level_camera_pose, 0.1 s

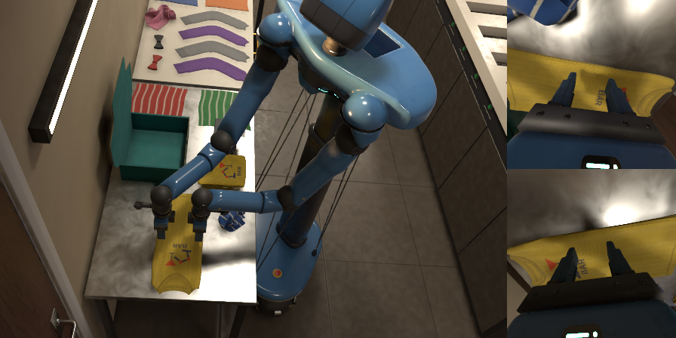R -138 1582 904, 0 100 0, 0 0 100, 55. L 1 1582 904, 0 100 -1, 0 -1 -100, 55. Base. Camera 1653, 10 79 61, 99 -13 0
R466895476500600500500500600055 L500896476500600499500499400055 B500500500

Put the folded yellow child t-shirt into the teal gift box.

R465899476 L500899476
